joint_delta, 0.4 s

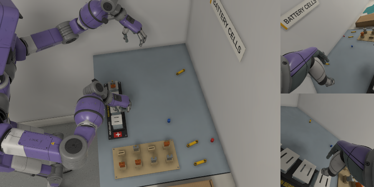R joints 109 23 -94 103 -139 81 -94, 545 0 113, 1 -2 -100, 100 0 1, 23, tips 15 20 125, 15 73 126, 7 43 74, -10 40 66. L joints 96 36 -25 76 57 -92 -8, 644 270 291, 0 0 -100, -91 42 0, 59, tips 15 -10 124, 24 -84 125, 7 -84 125, -10 -40 66. Torso joints 395. Base. Camera 573 -674 1179, 5 58 -82, 99 -14 -4

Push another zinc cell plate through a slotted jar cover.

R504669501537518400407499t500500500i500500500m500500500r500500500 L500500500500500500500501t500500500i500501500m500501500r500500500
